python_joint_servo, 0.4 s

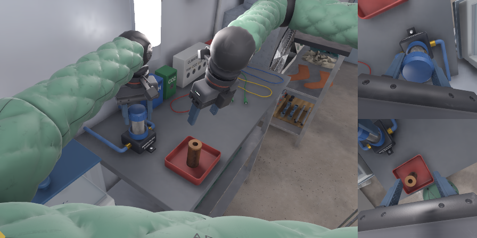R joints 85 28 -87 127 -106 100 -65, 581 22 162, 24 -7 -97, -29 -96 0, 68. L joints 89 37 -95 105 87 -85 -145, 755 90 102, 0 0 -100, 55 84 0, 55. Torso joints 652. Base. Camera 355 485 562, 42 -65 -64, -81 -58 6
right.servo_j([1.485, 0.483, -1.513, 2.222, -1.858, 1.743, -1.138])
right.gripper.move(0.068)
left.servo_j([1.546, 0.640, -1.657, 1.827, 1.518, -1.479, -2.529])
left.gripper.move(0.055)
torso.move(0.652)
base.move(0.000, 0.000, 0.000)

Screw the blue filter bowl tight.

left.servo_j([1.545, 0.639, -1.658, 1.828, 1.519, -1.478, -2.544])
left.gripper.move(0.078)
